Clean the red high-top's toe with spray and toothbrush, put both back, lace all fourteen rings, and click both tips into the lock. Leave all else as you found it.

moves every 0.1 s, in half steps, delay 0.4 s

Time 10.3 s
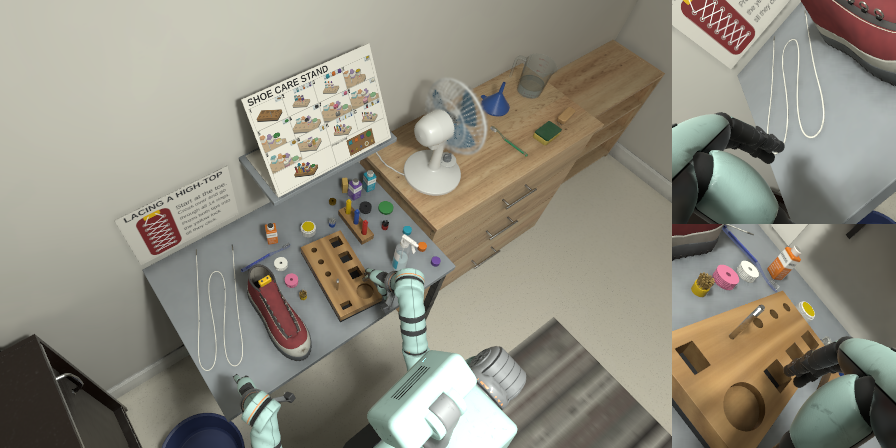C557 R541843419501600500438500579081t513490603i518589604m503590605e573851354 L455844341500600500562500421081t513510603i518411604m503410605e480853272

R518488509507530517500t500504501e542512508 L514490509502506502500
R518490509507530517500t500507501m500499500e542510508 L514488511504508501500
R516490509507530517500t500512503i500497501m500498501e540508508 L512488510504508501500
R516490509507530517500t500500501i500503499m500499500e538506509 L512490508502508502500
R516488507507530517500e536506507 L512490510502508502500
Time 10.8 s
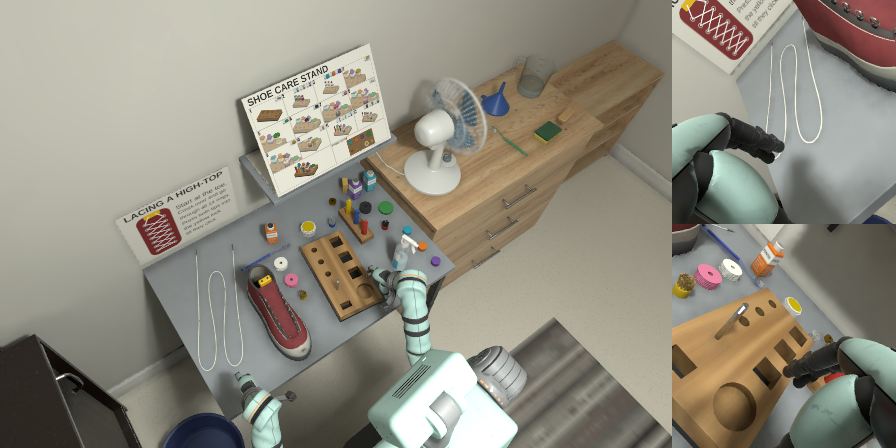C557 R542841420495600503447495585081t513491604i518586605m503588605e578853355 L456843342500600500560501420081t513510603i518411604m503410605e480853273

R516488507507530517500e534504508 L512490510504508501500
R516490507509530517500e530502508 L512490510504508501500
R514490508509530517500e526502509 L512490508502506502500
R514490508507530517500e522500510 L512490508502506502500e491494516
R516488507507530517500e520498510 L510488510504508501500e480488510
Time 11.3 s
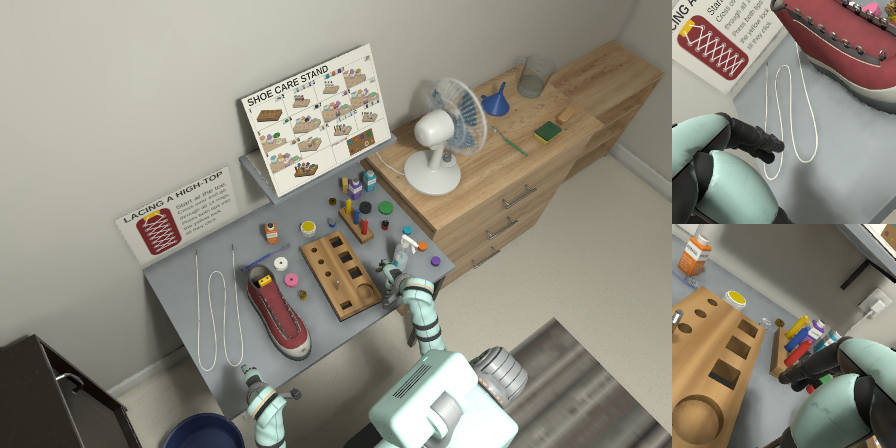C557 R546838424481597513476483595073t513497605i518581607m503584605e590855356 L460839346498600503554504416081t513510603i518411604m503410605e479852276

R514488508507530517500e516498509 L510488510504508499500e477488507
R514490508507530517500e512498510 L512490508502508500500e479488508
R514490508507530517500e508498511 L512490508502508502500e484490511
R514490508507530517500e504498511 L512490510504508501500
R514490508507530517500e500496512 L512490510504508501500
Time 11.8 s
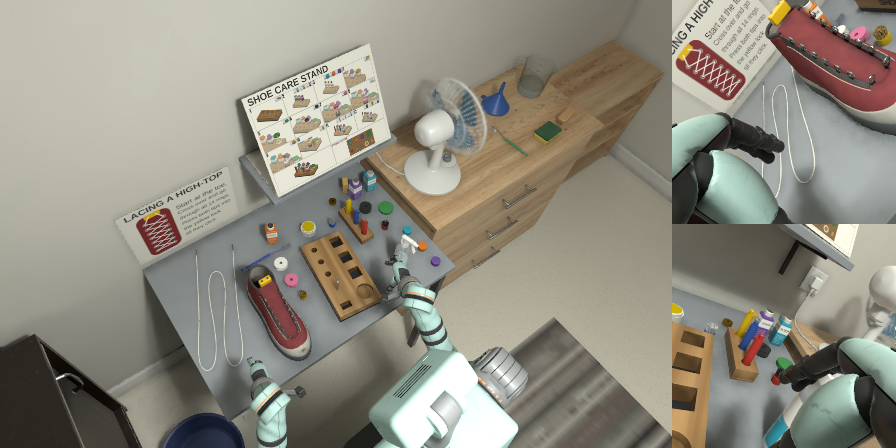C557 R550834427472592527508474596075t513495605i517581607m503584605e598856358 L463836349497600506547507412081t513510603i518411604m503410605e477851279

R514490508507530517500e498496513 L512490508504506501500
R514490508507530517500e494496513 L512490508502506502500
R514492508509530517500e490496512 L512490508502508502500
R514498508509532515500e487498505 L510490510504508499500
R512504508507530515500e486498503 L510488510504508499500
